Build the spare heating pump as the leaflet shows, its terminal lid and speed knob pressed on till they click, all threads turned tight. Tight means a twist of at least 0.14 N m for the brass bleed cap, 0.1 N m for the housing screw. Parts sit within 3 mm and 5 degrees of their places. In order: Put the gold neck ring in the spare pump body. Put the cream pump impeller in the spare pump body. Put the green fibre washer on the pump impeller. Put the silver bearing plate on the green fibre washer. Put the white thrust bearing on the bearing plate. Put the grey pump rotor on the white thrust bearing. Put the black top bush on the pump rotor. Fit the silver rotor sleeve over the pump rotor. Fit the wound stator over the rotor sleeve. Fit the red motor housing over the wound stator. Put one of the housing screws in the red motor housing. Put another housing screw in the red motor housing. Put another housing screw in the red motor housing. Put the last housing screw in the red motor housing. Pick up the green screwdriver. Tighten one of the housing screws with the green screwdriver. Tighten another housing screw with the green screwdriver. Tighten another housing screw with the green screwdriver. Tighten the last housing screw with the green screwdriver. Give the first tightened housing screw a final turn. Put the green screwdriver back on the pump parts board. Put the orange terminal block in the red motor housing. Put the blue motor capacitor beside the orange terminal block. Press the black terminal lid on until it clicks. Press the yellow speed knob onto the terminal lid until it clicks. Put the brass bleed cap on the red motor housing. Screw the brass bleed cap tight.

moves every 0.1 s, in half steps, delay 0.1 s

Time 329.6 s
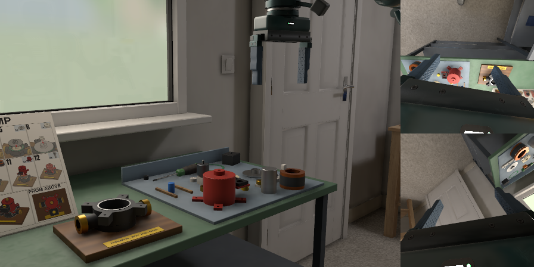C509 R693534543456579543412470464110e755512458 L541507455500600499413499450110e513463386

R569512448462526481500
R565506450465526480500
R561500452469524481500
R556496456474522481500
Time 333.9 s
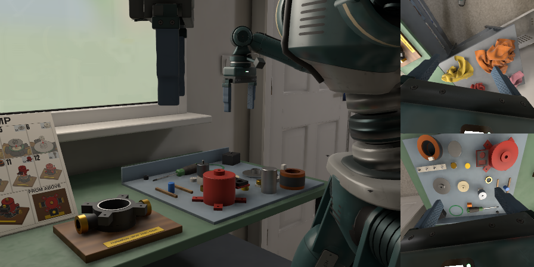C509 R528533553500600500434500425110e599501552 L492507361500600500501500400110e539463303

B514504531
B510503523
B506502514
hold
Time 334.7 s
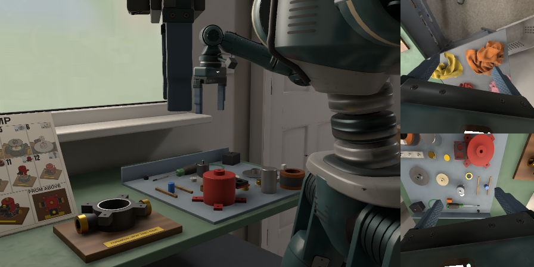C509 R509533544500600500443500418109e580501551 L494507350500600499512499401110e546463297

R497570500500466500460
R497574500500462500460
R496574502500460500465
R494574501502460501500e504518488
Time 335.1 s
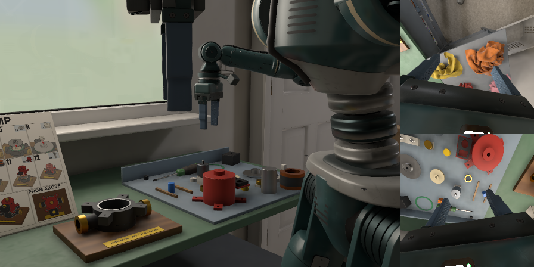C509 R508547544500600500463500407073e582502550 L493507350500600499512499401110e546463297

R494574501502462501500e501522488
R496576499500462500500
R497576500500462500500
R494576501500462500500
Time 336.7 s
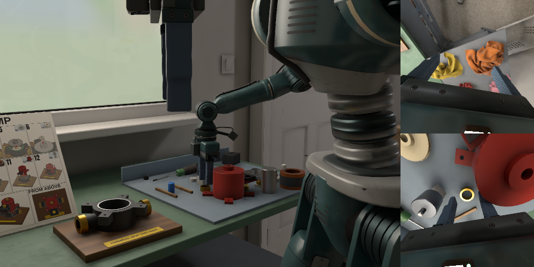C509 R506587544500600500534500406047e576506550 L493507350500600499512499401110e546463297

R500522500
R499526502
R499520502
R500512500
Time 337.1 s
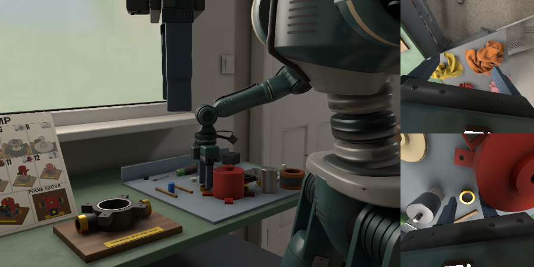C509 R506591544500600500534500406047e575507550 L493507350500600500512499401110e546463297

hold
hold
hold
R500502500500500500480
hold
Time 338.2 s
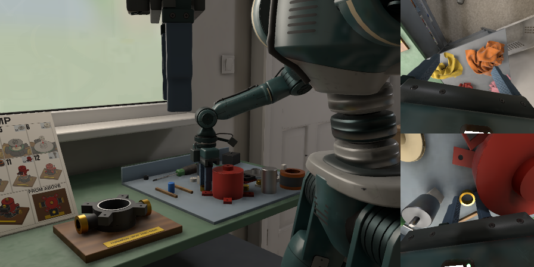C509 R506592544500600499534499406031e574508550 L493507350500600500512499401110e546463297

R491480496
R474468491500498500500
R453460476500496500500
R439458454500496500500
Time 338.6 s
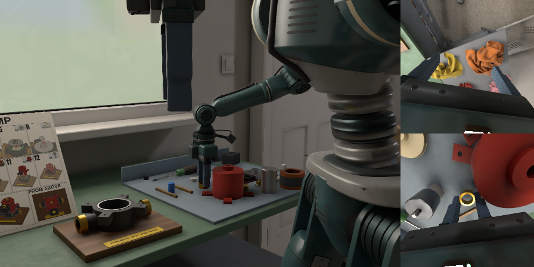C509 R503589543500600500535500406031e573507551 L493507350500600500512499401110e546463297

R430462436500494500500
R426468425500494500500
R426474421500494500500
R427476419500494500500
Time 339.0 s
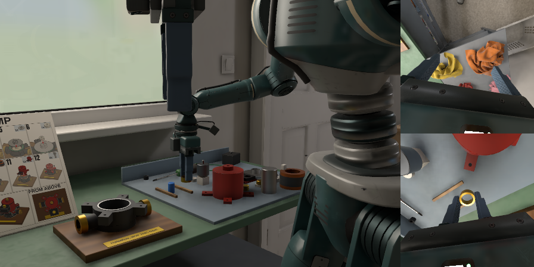C509 R489581531500600500538500408031e559510552 L493507350500600499512499401110e546463297

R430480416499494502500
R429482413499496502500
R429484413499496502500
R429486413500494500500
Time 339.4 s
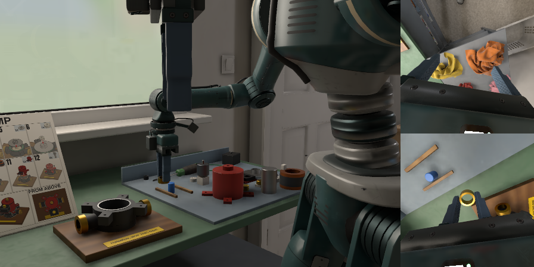C509 R474577513500600500542500409031e542519545 L493507350500600499512499401110e546463297

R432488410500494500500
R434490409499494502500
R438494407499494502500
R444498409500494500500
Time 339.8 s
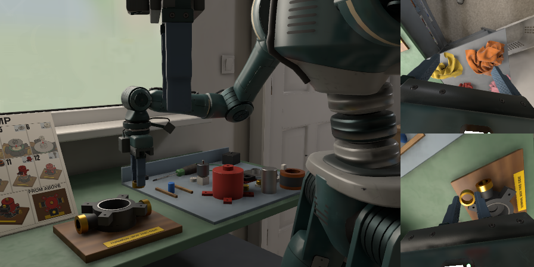C509 R460574494500600500546500411031e524526531 L493507350500600499512499401110e546463297

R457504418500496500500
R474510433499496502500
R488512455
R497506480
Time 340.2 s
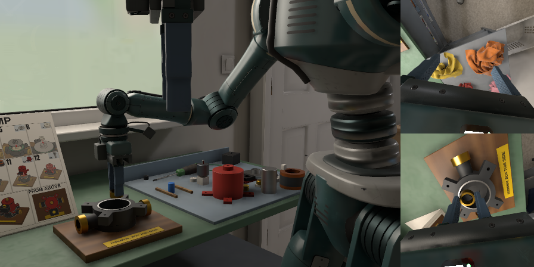C509 R450575477500600500549500413031e513529517 L493507350501600499512499401110e546463297

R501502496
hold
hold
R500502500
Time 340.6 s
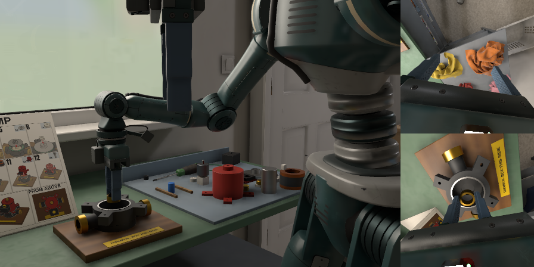C509 R450576474500600500550500413031e512529516 L493507350500600500512499401110e546463297

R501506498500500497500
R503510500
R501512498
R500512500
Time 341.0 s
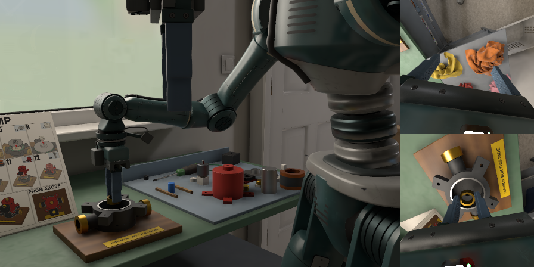C509 R450577474501600500550499413031e512530515 L493507350501600500512499401110e546463297

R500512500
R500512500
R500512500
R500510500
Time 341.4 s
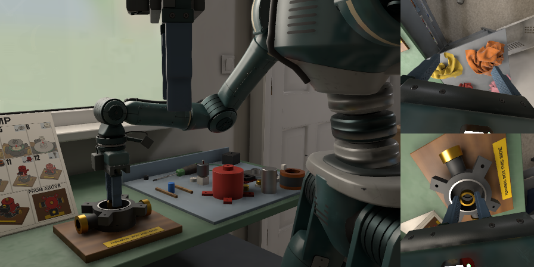C509 R450580474501600500550499413031e513530515 L493507350501600500512499401110e546463297

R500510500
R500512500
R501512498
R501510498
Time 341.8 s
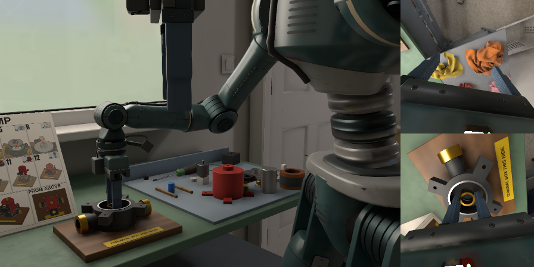C509 R450582474501600500550499413031e513530514 L493507350500600500512499401110e546463297

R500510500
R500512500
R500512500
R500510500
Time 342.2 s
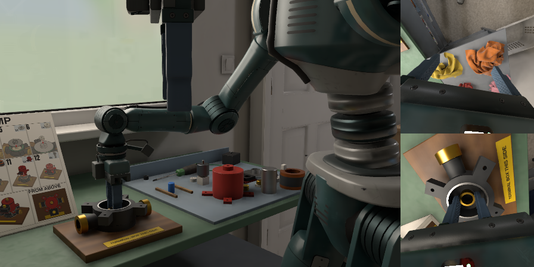C509 R450585474501600500550499413031e514531514 L493507350501600500512499401110e546463297

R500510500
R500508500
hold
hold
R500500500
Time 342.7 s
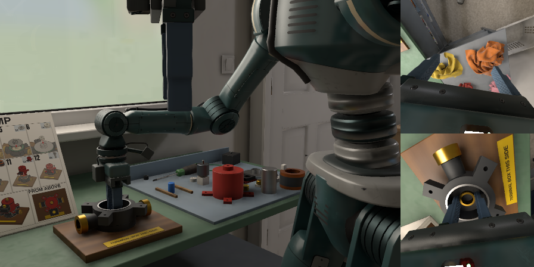C509 R450586474501600499550499413031e514531514 L493507350500600500512499401110e546463297

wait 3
R500500500500500500510
R500500500500500500507
hold
hold
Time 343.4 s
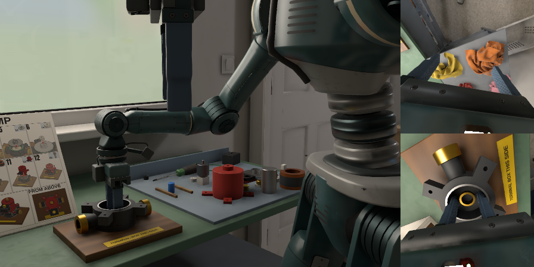C509 R450586474501600500550499413038e514531514 L493507350501600500512499401110e546463297

R500490500
R500462500
R506444512
R528448537
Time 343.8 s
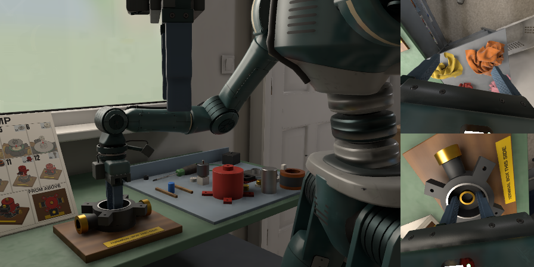C509 R450583474501600500550499413038e513531514 L493507350501600500512499401110e546463297

R550464560
R562474576
R567480582
R569482583
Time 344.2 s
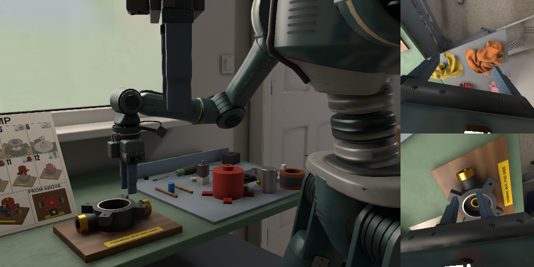C509 R459574485501600499549499413038e521528526 L493507350501600500512499401110e546463297

R569484583
R567488585
R569490586
R569490586
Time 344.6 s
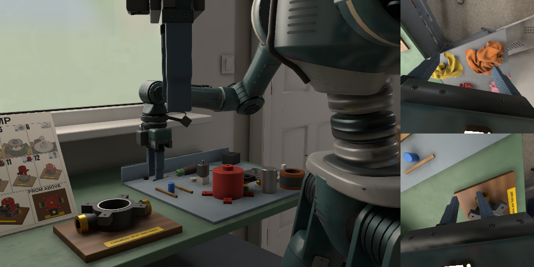C509 R474571503501600499549499413038e537520543 L493507350501600500512500401110e546463297

R567492585e581428555
R567494582500498500500e583434539
R567498579e587450522
R567500582e593468504
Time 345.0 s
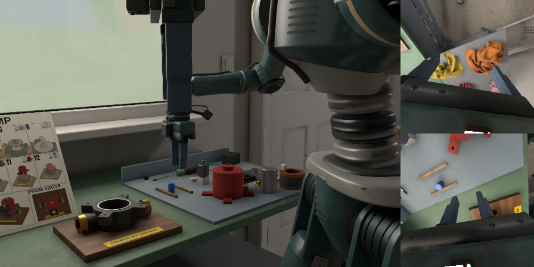C509 R488569521500600499550499413038e555506555 L493507350501600500512500401110e546463297

R567502585
R570504589e596496475
R570506589503500500500e593522456
R571512590e584544440
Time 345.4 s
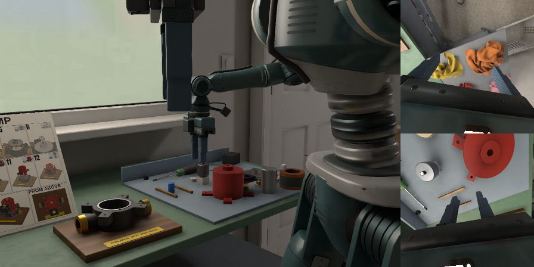C509 R502568539500600499550499413038e575501553 L493507350500600500512500401110e546463297

R569518586e566546439
R569524586e550540443
R565534581e536528457
R556546569e521514473
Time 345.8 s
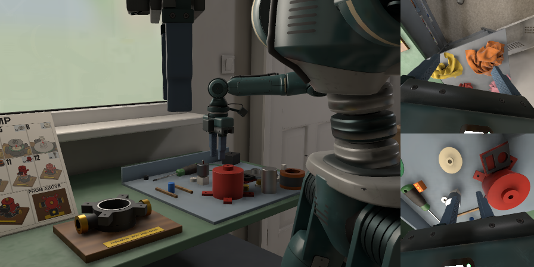C509 R517571557500600499550499413038e590510541 L493507350501600500512500401110e546463297

R544552556e512506486
R527552534
R513546516
R503524507
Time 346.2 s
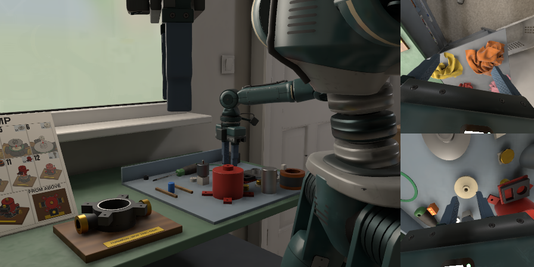C509 R527582569500600499550499413038e593512537 L493507350500600500512499401110e546463297

R502508501
hold
hold
R498512499502500501494
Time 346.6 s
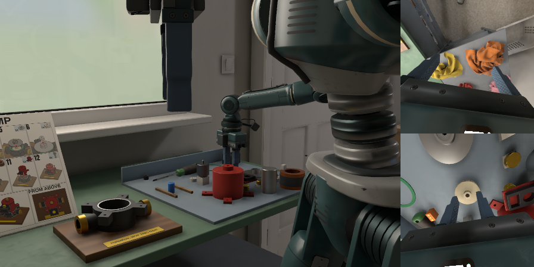C509 R528585570500600500550500413038e592513537 L493507350500600500512499401110e546463297

R498524499
R498526499
R498522499
R500514500
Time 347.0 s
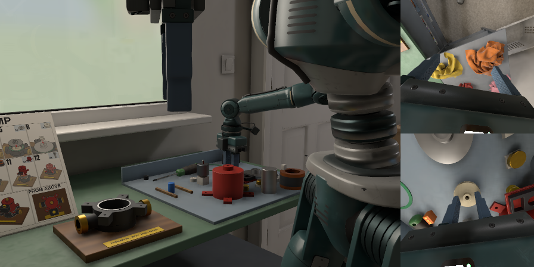C509 R527589569500600500550500413032e591514536 L493507350500600500512499401110e546463297

hold
hold
R500500500500502500481
hold
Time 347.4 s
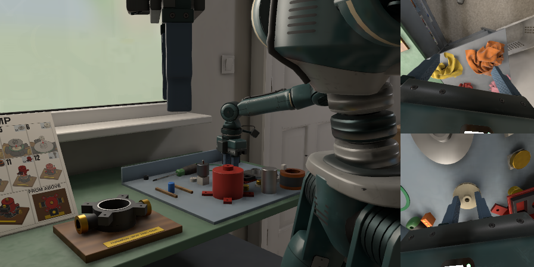C509 R527590569500600500550500413032e591515536 L493507350500600500512499401110e546463297

R500500500500500500500
hold
R500498500
R500494500
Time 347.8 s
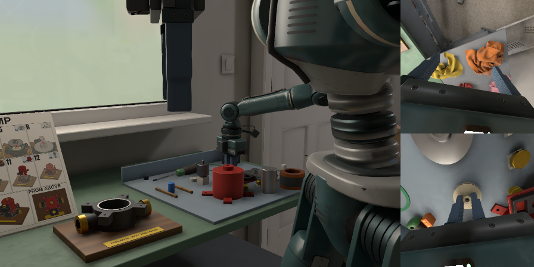C509 R527590569500600500550500413017e591515536 L493507350501600500512499401110e546463297

R500486500500500500495
R500470497
R496456492
R484440481
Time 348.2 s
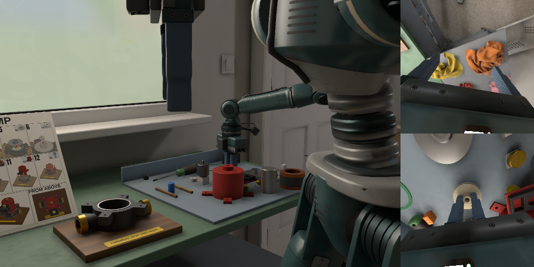C509 R527587569500600500550500413017e592514536 L493507350501600499512499401110e546463297

R474432467
R458434448
R447442436498500499500
R440454426
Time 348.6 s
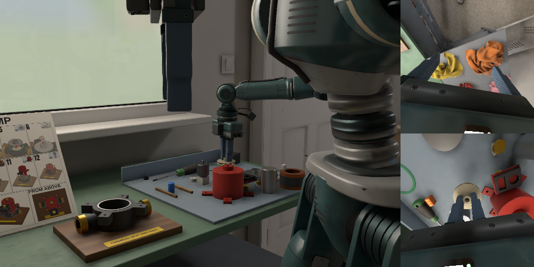C509 R522574562500600501550501413017e592511538 L493507350500600499512499401110e546463297

R436466420
R436476418
R434480417
R433486418
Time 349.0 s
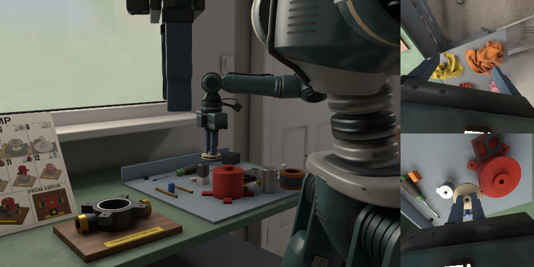C509 R508566546500600500550500413017e583513542 L493507350500600499512499401110e546463297

R433492418
R434496417
R433498415e407514507
R431500417498500499500e401508505
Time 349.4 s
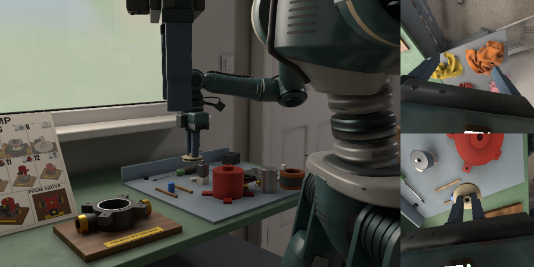C509 R494564528501600500550500413017e566517546 L493507350500600499512499401110e546463297

R431504417e403514492
R433508418e404516483
R433510415e408526467
R431510417
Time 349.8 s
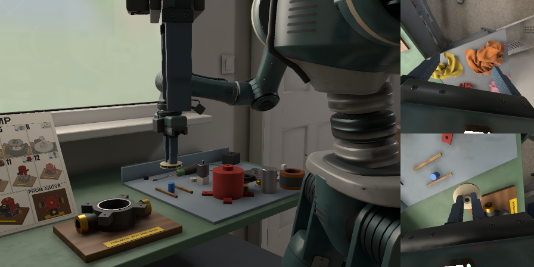C509 R480565511502600500550500413017e545520545 L493507350501600499512499401110e546463297

R433512415
R433516415
R434518417
R435520419499502502500
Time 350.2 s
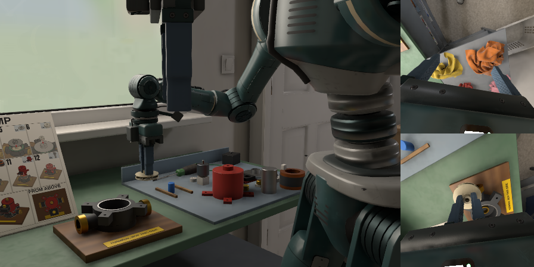C509 R465567493502600500550499413017e527527532 L493507350500600499512499401110e546463297

R438524424
R450526440
R464524455
R482516477
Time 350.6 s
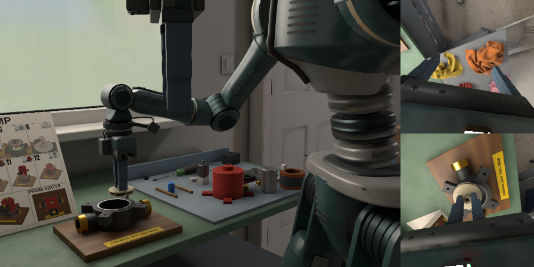C509 R453572477501600500549499413017e514530517 L493507350500600499512499401110e546463297

R493506493
hold
hold
R502502501
R502506501
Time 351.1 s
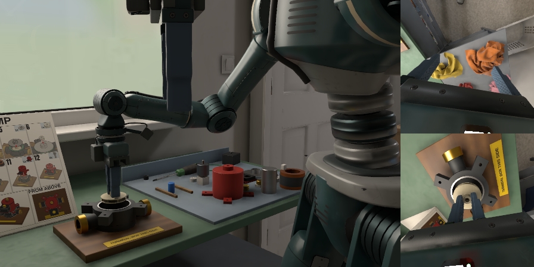C509 R450574474501600500550499413017e512530514 L493507350500600499512499401110e546463297

R500510500
R500512500
R500512500
R500510500
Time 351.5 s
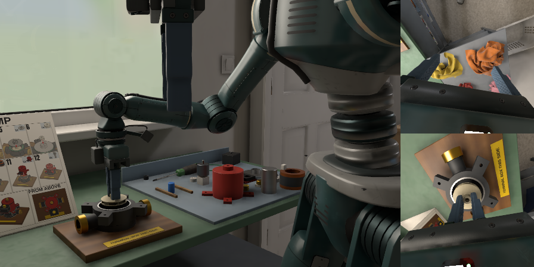C509 R450576474501600500549499413017e513530514 L493507350501600500512499401110e546463297

R500510500
R500512500
R500512500
R500510500
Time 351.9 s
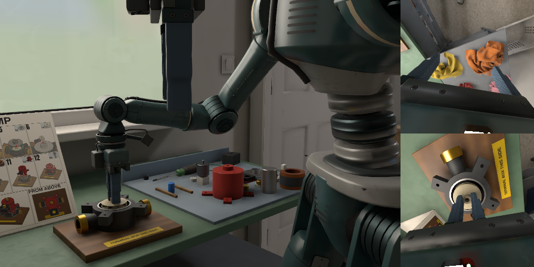C509 R450579474501600500549499413017e513531514 L493507350501600500512499401110e546463297

R500510500
R500512500
R500512500
R500510500
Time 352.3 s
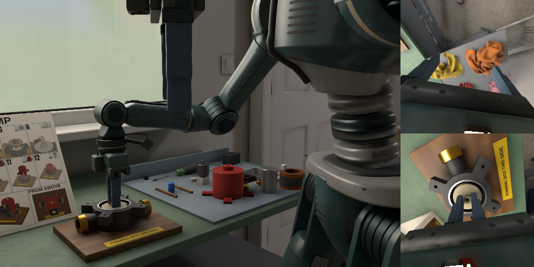C509 R450581474501600500549499413017e514531513 L493507350500600500512499401110e546463297

R500508500
hold
hold
hold
